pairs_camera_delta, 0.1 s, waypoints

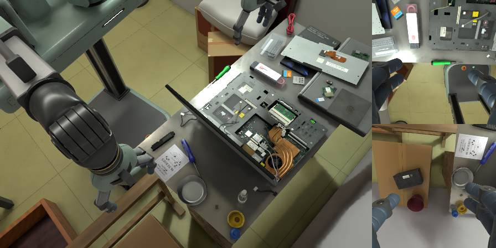R -117 128 581, 9 48 87, 62 -72 33, 89, tips 0 -56 146, 12 50 147, -12 50 147. L 190 -275 801, 9 48 87, -73 63 -26, 90, tips 0 57 146, 12 -50 147, -12 -50 147. Camera 828, -10 -48 -87

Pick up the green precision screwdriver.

R: position x=+0 y=+0 z=+0 grip=-17 thumb thumb_x=+0 thumb_y=+7 thumb_z=+0 index index_x=+0 index_y=-12 index_z=+0 middle middle_x=+0 middle_y=-12 middle_z=+0 | L: position x=-7 y=+3 z=+17 rotation rx=+0.9 ry=+4.5 rz=+8.3 grip=-17 thumb thumb_x=+0 thumb_y=-8 thumb_z=+0 index index_x=+0 index_y=+11 index_z=+0 middle middle_x=+0 middle_y=+11 middle_z=+0
